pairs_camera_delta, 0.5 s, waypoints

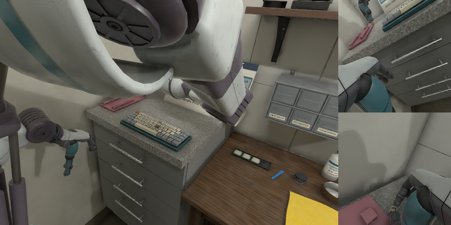R -136 -115 1135, -28 75 60, 17 -58 80, 3, tips 24 39 133, 27 72 136, 9 55 90. L -349 186 779, -8 87 49, -36 43 -83, 119, tips 22 14 152, 30 -130 154, 6 -130 154. Base. Camera 1332, 7 -88 -47

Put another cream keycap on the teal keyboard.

R: position x=+33 y=+62 z=-116 rotation rx=-2.5 ry=+31.6 rz=+16.4 grip=-2 thumb thumb_x=+0 thumb_y=+0 thumb_z=+0 index index_x=+0 index_y=-1 index_z=+0 middle middle_x=+0 middle_y=+0 middle_z=+1 | L: position x=+0 y=+0 z=+0 rotation rx=+0.0 ry=+0.0 rz=+0.1 thumb thumb_x=+0 thumb_y=+0 thumb_z=+0 middle middle_x=+0 middle_y=+0 middle_z=+0 | base forward=+0 left=+0 turn_left=+0.0
